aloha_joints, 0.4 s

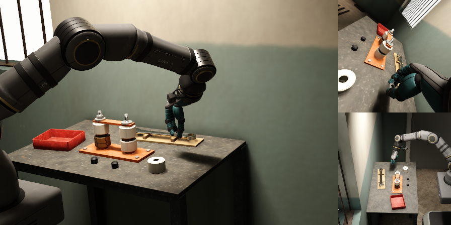R joints 46 50 23 67 21 67 -100, 533 -179 872, 0 0 -100, 50 87 0, 10, tips 12 27 104, 20 49 105, 5 52 105. Torso joints 492. Base. Camera -609 -860 1319, 82 50 -28, 51 -86 -6
[0.804, 0.881, 0.398, 1.167, 0.370, 1.177, -1.742, 0.13, 0.012, 0.027, 0.104, 0.020, 0.049, 0.105, 0.005, 0.052, 0.105, 0.492, 0.000, 0.000, 0.000]

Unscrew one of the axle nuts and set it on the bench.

[0.831, 1.001, 0.360, 1.133, 0.403, 1.028, -1.715, 0.00, 0.013, 0.035, 0.102, 0.020, 0.047, 0.105, 0.006, 0.046, 0.103, 0.492, 0.000, 0.000, 0.000]
